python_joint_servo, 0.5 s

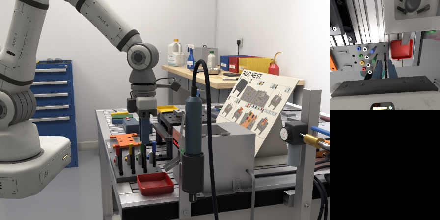R joints 11 15 119 0 47 -31, 485 -84 917, 0 0 -100, 34 -94 0, 16. Torso joints 419. Camera 627 -976 1190, -9 97 -21, 100 9 -1
arm.servo_j([0.195, 0.256, 2.070, 0.002, 0.818, -0.540])
arm.gripper.move(0.016)
torso.move(0.419)

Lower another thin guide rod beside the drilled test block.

arm.servo_j([0.193, 0.281, 2.086, -0.001, 0.775, -0.536])
